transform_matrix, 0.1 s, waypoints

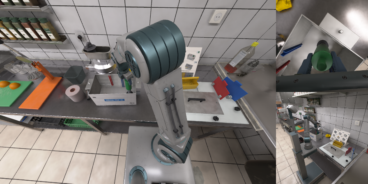R 459 251 188, 12 -11 -99, -71 -70 0, 44. Base. Head 3 54. Camera -4 154 705, 58 3 -81, 5 -100 0
matrix: 0.692 -0.713 0.116 0.459 -0.704 -0.701 -0.112 0.251 0.161 -0.004 -0.987 0.188; gripper: 0.044
base: 0.000 0.000 0.000
head: 0.051 0.948

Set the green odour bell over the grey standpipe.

matrix: 0.687 -0.719 0.106 0.459 -0.711 -0.695 -0.104 0.251 0.148 -0.004 -0.989 0.175; gripper: 0.035
base: 0.001 0.000 0.000
head: 0.055 0.948
